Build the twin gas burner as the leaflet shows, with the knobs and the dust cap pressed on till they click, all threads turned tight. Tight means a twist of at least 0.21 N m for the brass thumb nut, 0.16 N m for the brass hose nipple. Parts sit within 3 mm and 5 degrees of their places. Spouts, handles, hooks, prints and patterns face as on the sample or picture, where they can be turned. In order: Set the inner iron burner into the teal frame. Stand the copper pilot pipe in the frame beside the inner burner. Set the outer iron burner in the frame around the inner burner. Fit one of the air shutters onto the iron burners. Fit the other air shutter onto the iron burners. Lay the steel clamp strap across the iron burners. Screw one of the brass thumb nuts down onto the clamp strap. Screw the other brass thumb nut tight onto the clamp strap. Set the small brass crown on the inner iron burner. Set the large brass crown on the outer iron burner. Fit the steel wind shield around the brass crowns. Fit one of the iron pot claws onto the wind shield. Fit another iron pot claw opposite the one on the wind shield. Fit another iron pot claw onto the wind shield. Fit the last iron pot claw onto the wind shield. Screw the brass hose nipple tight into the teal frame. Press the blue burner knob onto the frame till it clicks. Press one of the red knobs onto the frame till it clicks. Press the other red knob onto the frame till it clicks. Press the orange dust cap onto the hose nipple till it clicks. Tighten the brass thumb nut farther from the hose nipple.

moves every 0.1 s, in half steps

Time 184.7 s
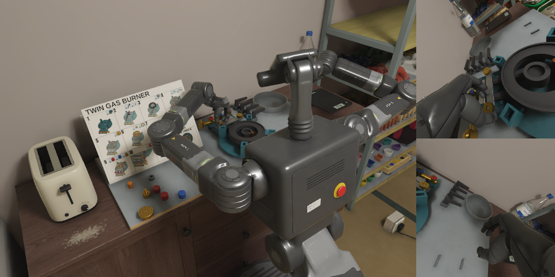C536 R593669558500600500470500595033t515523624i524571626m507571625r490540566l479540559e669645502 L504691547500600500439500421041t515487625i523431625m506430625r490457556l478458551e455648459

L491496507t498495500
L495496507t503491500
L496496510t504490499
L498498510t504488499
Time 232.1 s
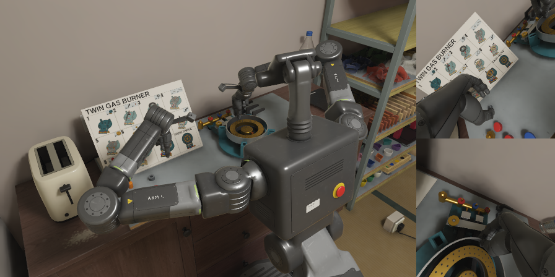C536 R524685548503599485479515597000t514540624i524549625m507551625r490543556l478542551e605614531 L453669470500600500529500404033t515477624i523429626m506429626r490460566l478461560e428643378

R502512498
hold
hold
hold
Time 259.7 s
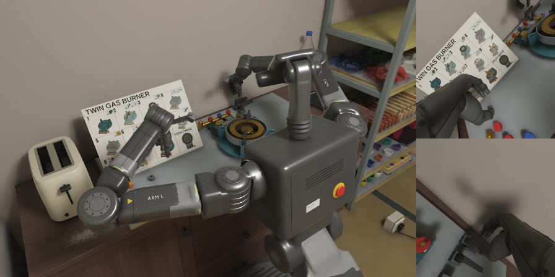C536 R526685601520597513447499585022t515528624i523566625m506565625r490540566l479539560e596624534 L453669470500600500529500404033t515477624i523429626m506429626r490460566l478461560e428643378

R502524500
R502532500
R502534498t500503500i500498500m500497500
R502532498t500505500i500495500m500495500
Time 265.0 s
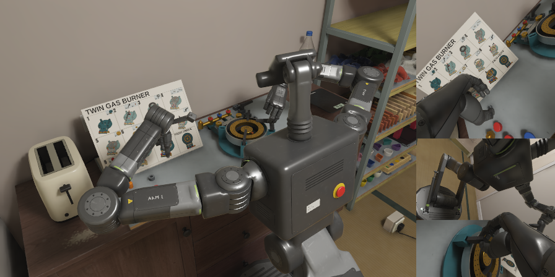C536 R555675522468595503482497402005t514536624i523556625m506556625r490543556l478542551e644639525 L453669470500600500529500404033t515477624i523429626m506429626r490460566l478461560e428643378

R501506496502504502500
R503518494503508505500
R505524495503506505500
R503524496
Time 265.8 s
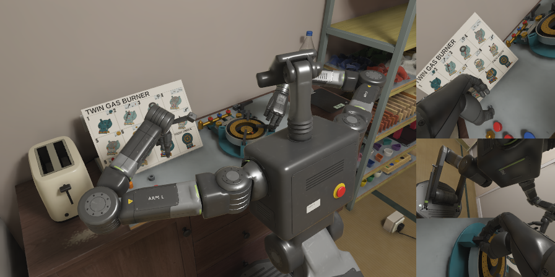C536 R556682521465594506479498402005t514536624i523556625m506556625r490543556l478542551e647642524 L454669470500600500529500404033t515477624i523429626m506429626r490460566l478461560e428643378

Rt501513496i499495498
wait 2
Rt501507498i500498499m500496499
R498504500500502500500t500501500i500500501m500500501
Rt500499500i500501500m500501500
R500500500t500498500i500501500m500501499
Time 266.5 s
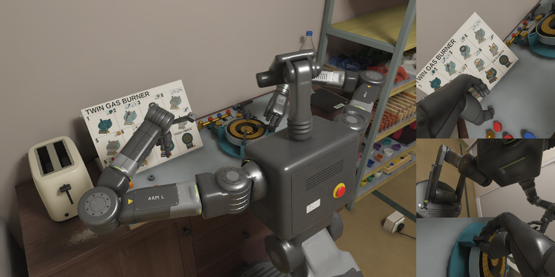C536 R555683521465594506478498402008t514534624i523557625m506557626r490543556l478542551e647642524 L453669470500600500529500404033t515477624i523429626m506429626r490460566l478461560e428643378

R500484498i500502499m500502499
R500470498t500498500i500503500m500503500
R500464498t500497500i500504500m500504500
R502466498500498500500i500504500m500504500r500499504l500499503
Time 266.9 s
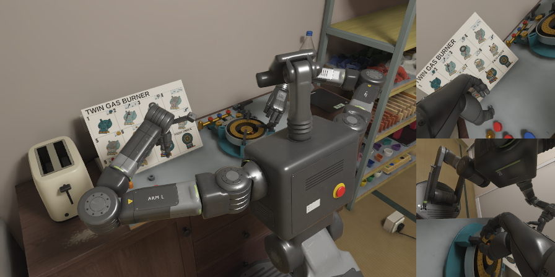C536 R555677521465594506478498402015t514531624i523561625m506561625r490543556l478542551e647641524 L453669470500600500529500404033t515477624i523429626m506429626r490460566l478461560e428643378

R502478498t501498500i500503500m500503500
Ri500502500r500498507l501498506
Rl501499503
Ri500501500r500501503
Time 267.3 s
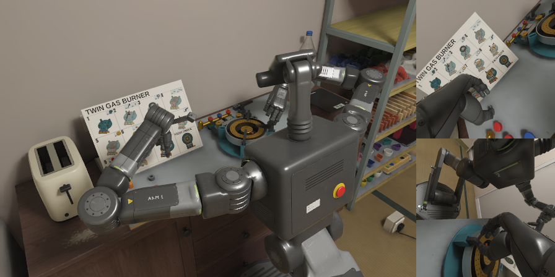C536 R555676521465594505479498402018t514530624i523563625m506563625r490541563l479540556e647641524 L453669470500600500529500404033t515477624i523429626m506429626r490460566l478461560e428643378

Rr500500502l500500502
R500488500500502500500t501498500i500502500m500502500r500500502
R499470504498506498500e496486501
R492460521495520495500r500499501l500500502e496480501
R484466546487544492500
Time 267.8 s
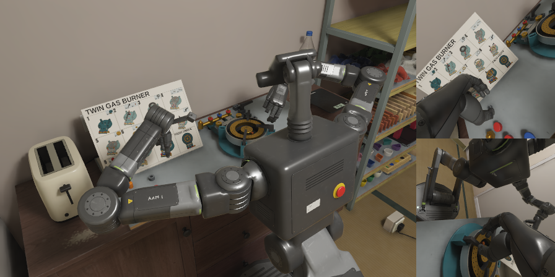C536 R555671523467594506473497404022t515528624i523565625m506565625r490541566l478539558e646638524 L453669470500600500529500404033t515477624i523429626m506429626r490460566l478461560e428643378

R476480565481562491500
R475494573482570489500l501500500
R475502575486572489500
R475504575488572490500e493488503
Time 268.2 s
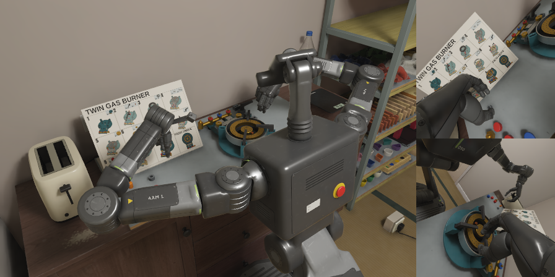C536 R550669538478597507432490428022t515528624i523565625m506565625r490540566l479539559e644638525 L453669470500600500529500404033t515477624i523429626m506429626r490460566l478461560e428643378

R475504573490572490500e491482503
R475504573494574489500
R473502572496574489500
R473502574497574491500
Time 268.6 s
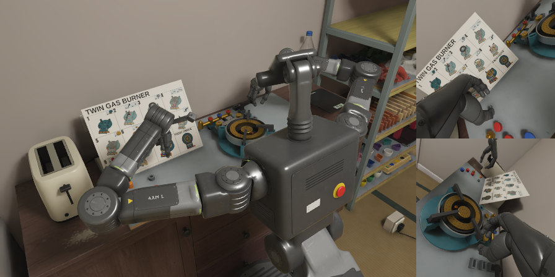C536 R545671553491599509404493472022t515528624i523565625m506565625r490540566l479539559e641634527 L453669470500600500529500404033t515477624i523429626m506429626r490460566l478461560e428643378

R473504572499574492500
R475504573502574490500e464466510
R475504573504574490500e456460510
R473502572508572491500e445460513
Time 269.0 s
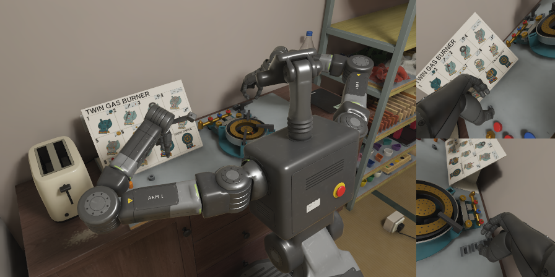C536 R540672569503600510403500524022t515528624i523565625m506565625r490540566l479539559e633628529 L453669470500600500529500404033t515477624i523429626m506429626r490460566l478461560e428643378

R473506572510574492500e435462513
R473502574512574492500e423462513
R475518571514572490500e414474513
R476538567514566492500e408486514
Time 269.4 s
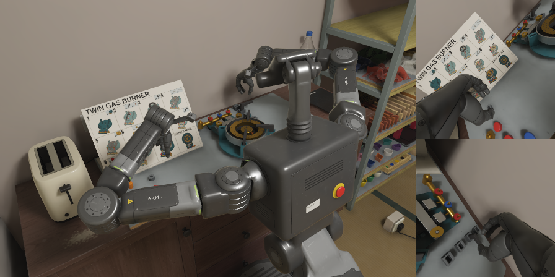C536 R535674584514598512428502569022t515528624i523565625m506565625r490540566l479539559e618621531 L453669470500600500529500404033t515477624i523429626m506429626r490460566l478461560e428643378

R481556549511550494500e423502513
R491554527509528495500e453518512
R499540508e481518507
R502518500
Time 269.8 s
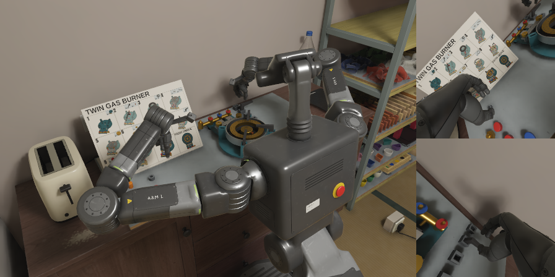C536 R532685591521597513447500585022t515528624i523565625m506565625r490540566l479539559e607623534 L453670470500600500529500404033t515477624i523429626m506429626r490460566l478461560e428643378

R502502498
hold
hold
hold
hold
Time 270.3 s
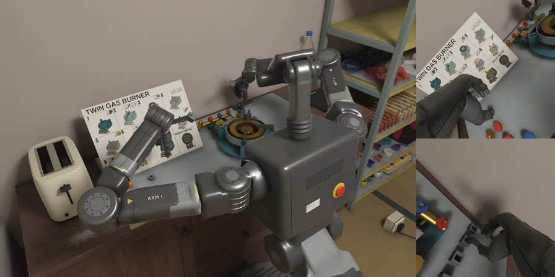C536 R532685591521597513447500584022t515528624i523565625m506565625r490540566l479539559e607623534 L453669470500600500529500404033t515477624i523429626m506429626r490460566l478461560e428643378

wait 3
R504510501
R504524501
R504534501
R502534500t500502500i500498500m500497500
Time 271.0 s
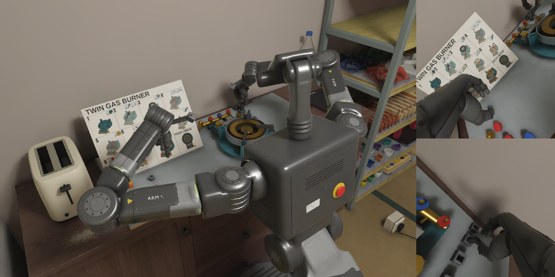C536 R532690592521597513447500585022t515528624i523565625m506565625r490540566l479539559e607625534 L453669470500600500529500404033t515477624i523429626m506429626r490460566l478461560e428643378

R502530498t500504500i500496500m500495500
R502526498m500495500
R502514498t500503500i500496500m500495500
Rt500503500i500496500m500495500
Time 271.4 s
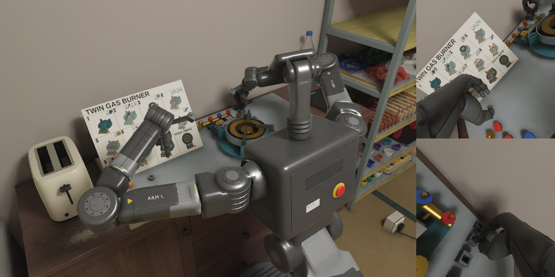C536 R533695592521597513447500585013t515532624i523561625m506560625r490540566l479539559e607628535 L453669470500600500529500404033t515477624i523429626m506429626r490460566l478461560e428643378

Rt500503500i500496500
Rt499503500i500496500
Rt499504500
R500496498t500503499i500499500m500497499
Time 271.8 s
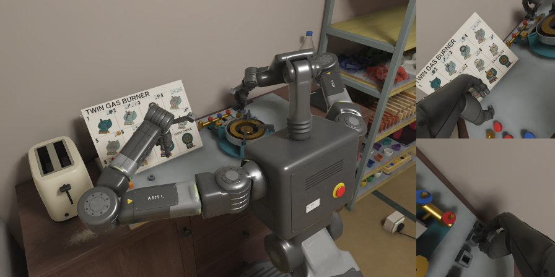C536 R533695592521597513446500584008t515534624i524557626m507557626r490540566l479539559e607628535 L453669470500600500529500404033t515477624i523429626m506429626r490460566l478461560e428643378

R502482498t501508497i499497498m499495497r500500498l500500498
R502464498t502513495i499494497m499492496r500500497e503480494
R502452500m499493497r500500497l501500497e499474494
R500454498t501512496r500500497
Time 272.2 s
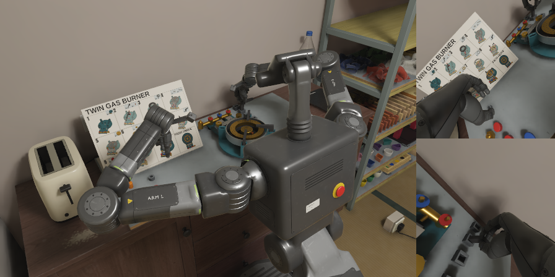C536 R533690592520597513446500584005t516536624i524557625m506556625r490540563l479539557e607625534 L453669470500600500529500404033t515477624i523429626m506429626r490460566l478461560e428643378

R500468498r500500497l501500498
Rr500500497l500500498
R502496500r500500497l500500498
hold
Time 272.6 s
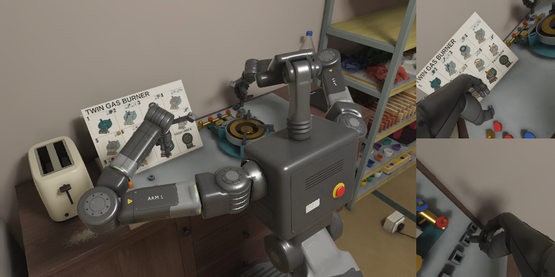C536 R533686592521597513446500584005t516536624i524557625m506556625r490540559l479540554e608623534 L453669470500600500529500404033t515477624i523429626m506429626r490460566l478461560e428643378

Rr500501498l500501498
R501486496500502500500
R501468494
R492454476500508500500r500501499l500501499
R477452447500518500500
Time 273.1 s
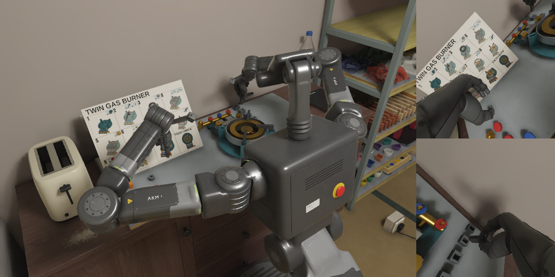C536 R532681590521597512449500586005t516536624i524557625m506556625r490541558l479541552e607621533 L453669470500600500529500404033t515477624i523429626m506429626r490460566l478461560e428643378

R463458420498528498500
R458466405498532498500r499501499l500501499e446458484
R456474401500534498500e432456480
R456478401501536496500
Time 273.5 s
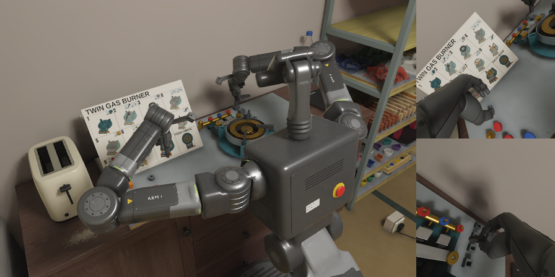C536 R524674572524597508468500595005t516536624i524557625m506556625r490542556l478542551e598613530 L453669470500600500529500404033t515477624i523429626m506429626r490460566l478461560e428643378

R456478401499536494500
R456476401499536496500
R456478403501534496500
R456478401501534494500e411482462
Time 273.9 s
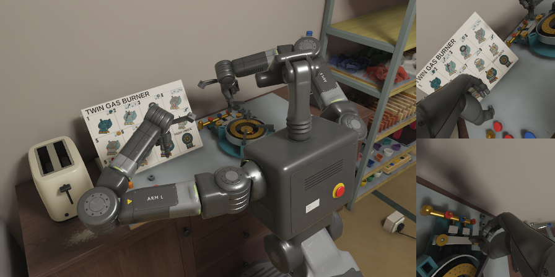C536 R515670552528596502493500600005t516536624i524557625m506556625r490542556l478542551e582608524 L453670470500600500529500404033t515477624i523429626m506429626r490460566l478461560e428643378

R458486403501534492500e412484456
R459496408501532494500e414494457
R470514428501526494500
R485530461
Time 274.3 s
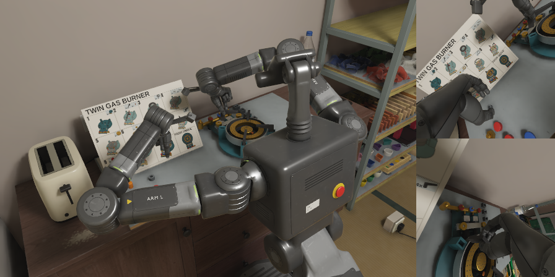C536 R506670533532595496515499599005t516536624i524557625m506556625r490542556l478542551e565607516 L453670470500600500529500404033t515477624i523429626m506429626r490460566l478461560e428643378

R496532487498506500500
R502516498
hold
hold
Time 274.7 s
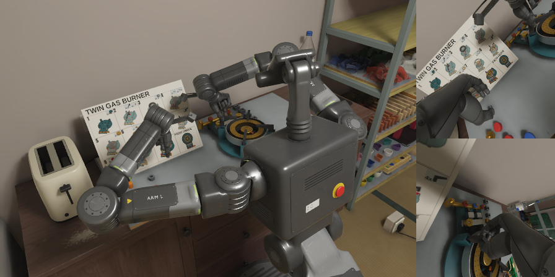C536 R506674531532595495518499598005t516536624i524557625m506556625r490542556l478542551e563609516 L453669470500600500529500404033t515477624i523429626m506429626r490460566l478461560e428643378

hold
R502508500498498498500
R504520501
R504526501498498498500
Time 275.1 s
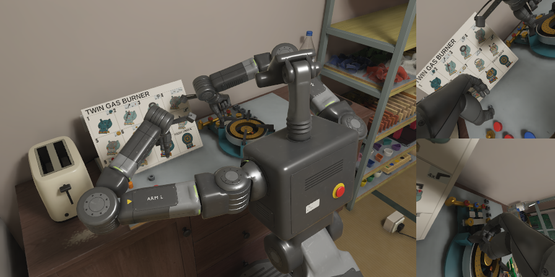C536 R506676531533594494517500599005t516536624i524557625m506556625r490542556l478542551e562610517 L453669470500600500529500404033t515477624i523429626m506429626r490460566l478461560e428643378

R502524500
R502524498
R502522498
R502514498
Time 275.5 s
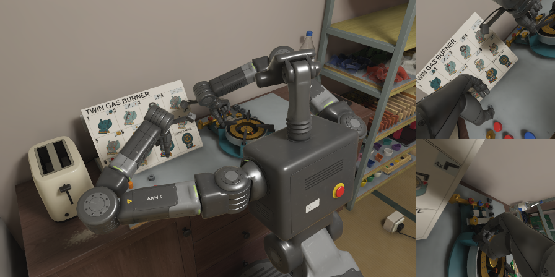C536 R506682531534594494516500599005t516536624i524557625m506556625r490542556l478542551e561613518 L453670470500600500529500404033t515477624i523429626m506429626r490460566l478461560e428643378

R502504498
hold
hold
Rt500506498i499497499m500496498
R502498498500502500500t499500500i500499500m500499500
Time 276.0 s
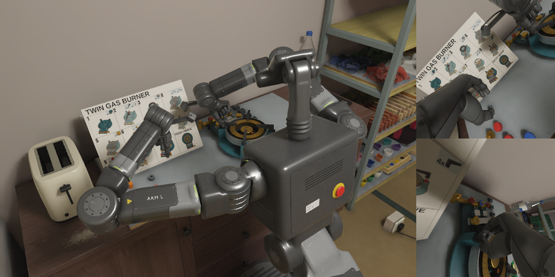C536 R506683531534594494517500599006t515535624i523557625m506556625r490542556l478542551e561614518 L453669470500600500529500404033t515477624i523429626m506429626r490460566l478461560e428643378

Rt500499500i500501500m500501500
R502496498t500499500i500502500m500502500
R504484499t500498500i500502500m500502500
R504472501t500497500i500503500m500502500
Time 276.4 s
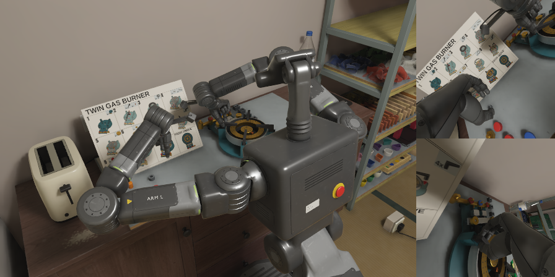C536 R506681531534594494517500599011t515533624i524559625m506559626r490542556l478542551e561613518 L453670470500600500529500404033t515477624i523429626m506429626r490460566l478461560e428643378

R502464500500498500500t500498500m500502500
R502466500t500498500i500503500m500505500r500499504l501498502e504480490
R502476500l500499503
Rr500499507l500499504
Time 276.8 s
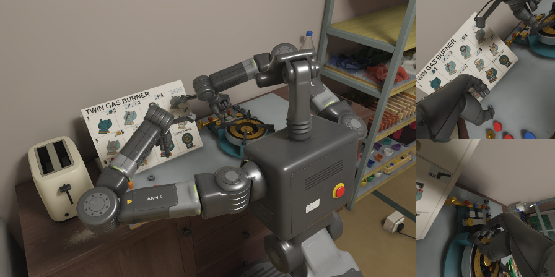C536 R506676531534594494516500599017t515531624i524563625m506563626r490541560l478541553e562610516 L453669470500600500529500404033t515477624i523429626m506429626r490460566l478461560e428643378

R502498498i500501501l500499503
Rt500499501r500500504l501497504
Rl501498503
R505490497497494504500t500494501i500506500m500506500r500500502
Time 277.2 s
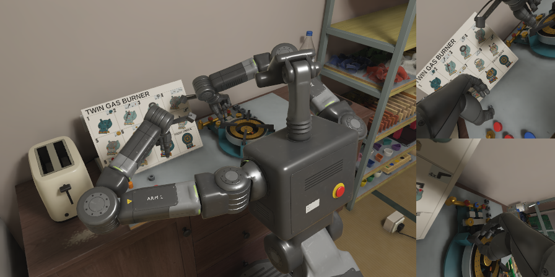C536 R506676531534594494516500599019t515530625i524564626m506564626r490540565l479538558e562610516 L453670470500600500529500404033t515477624i523429626m506429626r490460566l478461560e428643378

R506478491495484505500t500491500i500509500m500508500l500500501
R511470482492468511500l500501501
R515474472489452516500
R516476466486440520500
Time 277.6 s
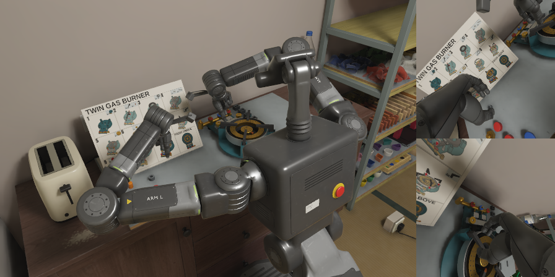C536 R507671527527596496489507599035t515521625i524572626m506572626r490540566l478539559e571606519 L453669470500600500529500404033t515477624i523429626m506429626r490460566l478461560e428643378

R517480462486436520500e585492527
R517480462486434520500e587500525
R517482462489434518500e585510525
R516484464493434519500e583520525
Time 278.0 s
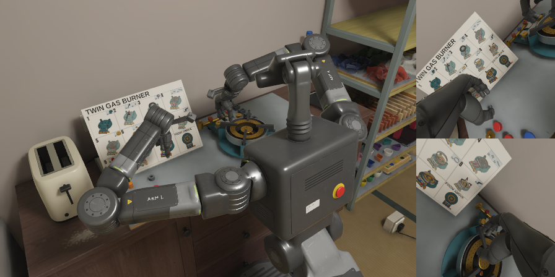C536 R510668519515599498444510582036t515521625i524572626m506572626r490540566l478539559e589606525 L453670470500600500529500404033t515477624i523429626m506429626r490460566l478461560e428643378

R516482464495434519500
R516484464495434517500
R516486464497434516500
R513496470500444514500
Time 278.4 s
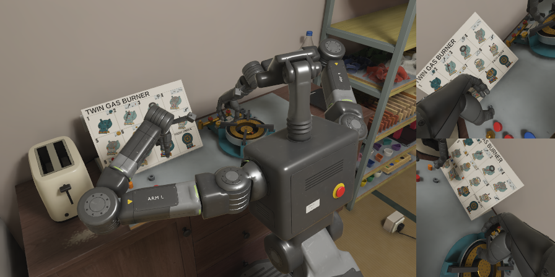C536 R512665512503600500412503547036t515521625i524572626m506572626r490540566l478539559e605612530 L453669470500600500529500404033t515477624i523429626m506429626r490460566l478461560e428643378

R512514480500462510500
R506520489499480506500
R503512494
hold
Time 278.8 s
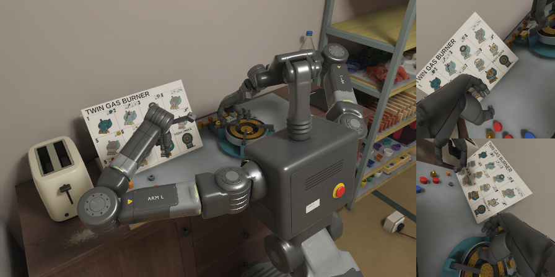C536 R513668510500600500406500535036t515521625i524572626m506572626r490540566l478539559e609618532 L453670470500600500529500404033t515477624i523429626m506429626r490460566l478461560e428643378

hold
hold
B499503499
B496512499
B492525500
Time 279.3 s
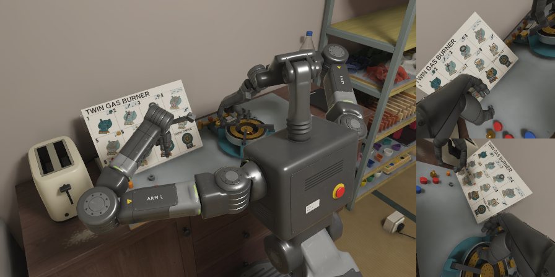C536 R512668510500600500406500535036t515521625i524572626m506572626r490540566l478539559e608618530 L453669470500600500529500404033t515477624i523429626m506429626r490460566l478461560e426643377

B488538501
B485548501
B483553500
B482555500
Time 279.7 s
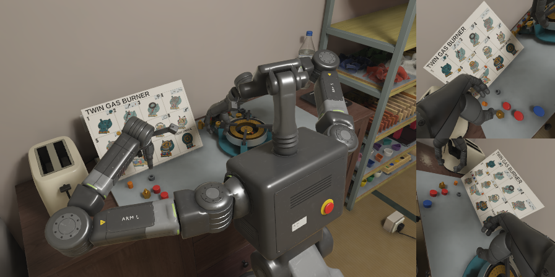C536 R498668493500600500406500535036t515521625i524572626m506572626r490540566l478539559e594618514 L438669453500600500529500404033t515477624i523429626m506429626r490460566l478461560e413643360

B483552500
B485546500
R506500503 B488537500
B491526501
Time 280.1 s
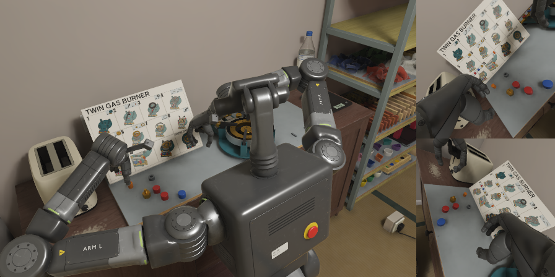C536 R483668476500600500406500535036t515521625i524572626m506572626r490540566l478539559e581618498 L424670436500600500529500404033t515477624i523429626m506429626r490460566l478461560e399643345

B495514500
hold
hold
hold
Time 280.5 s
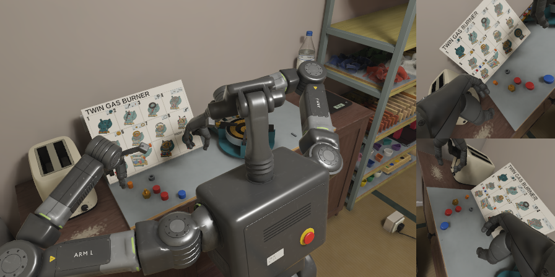C536 R482668474500600500406500535036t515521625i524572626m506572626r490540566l478539559e579618495 L423669434500600500529500404033t515477624i523429626m506429626r490460566l478461560e396643342

hold
hold
hold
hold
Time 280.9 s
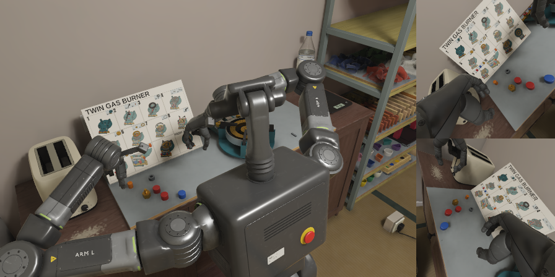C536 R482668473500600500406500535036t515521625i524572626m506572626r490540566l478539559e578618495 L422670433500600500529500404033t515477624i523429626m506429626r490460566l478461560e397643341

hold
R489504494t500499500i500501500m500502500 L504478501
R470508485 L503454496
R444516474 L499426484
